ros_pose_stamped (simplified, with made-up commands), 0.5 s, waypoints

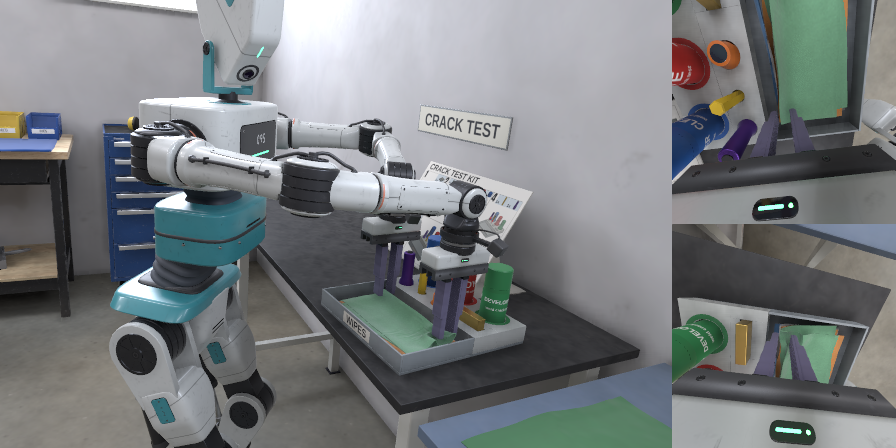R 591 -135 39, 0 0 -100, -74 -67 0, 22. L 452 17 40, -1 0 -100, -74 -68 0, 22. Base. Camera 555 -1044 489, -20 94 -28, 97 23 8
right_pose: {position: {x: 0.5907, y: -0.1348, z: 0.0393}, orientation: {x: 0.914, y: -0.406, z: 0.000, w: 0.002}}
right_gripper: {position: 0.0216}
left_pose: {position: {x: 0.4521, y: 0.0174, z: 0.0399}, orientation: {x: 0.915, y: -0.403, z: -0.003, w: 0.001}}
left_gripper: {position: 0.0222}
base: {forward: 0.0000, left: 0.0000, turn_left: 0.000}

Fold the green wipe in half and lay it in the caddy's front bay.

right_pose: {position: {x: 0.5909, y: -0.1342, z: 0.0925}, orientation: {x: 0.914, y: -0.405, z: 0.001, w: 0.002}}
right_gripper: {position: 0.0286}
left_pose: {position: {x: 0.4528, y: 0.0182, z: 0.0931}, orientation: {x: 0.914, y: -0.405, z: 0.000, w: -0.001}}
left_gripper: {position: 0.0282}
base: {forward: -0.0003, left: 0.0000, turn_left: 0.000}
